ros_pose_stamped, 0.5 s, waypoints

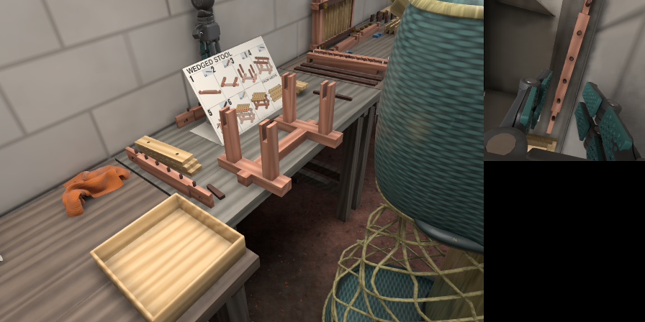R 848 -389 1012, 0 1 -100, 92 -40 0, 44. Base. Camera 199 738 1438, 37 -72 -59, -92 -38 -10
pose: {position: {x: 0.8476, y: -0.3886, z: 1.0118}, orientation: {x: -0.837, y: -0.548, z: -0.003, w: 0.003}}
gripper: {position: 0.0437}
base: {forward: 0.0000, left: 0.0000, turn_left: 0.000}

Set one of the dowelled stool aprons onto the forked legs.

pose: {position: {x: 0.8475, y: -0.3870, z: 0.8951}, orientation: {x: -0.835, y: -0.550, z: -0.002, w: -0.001}}
base: {forward: 0.0002, left: 0.0000, turn_left: 0.000}
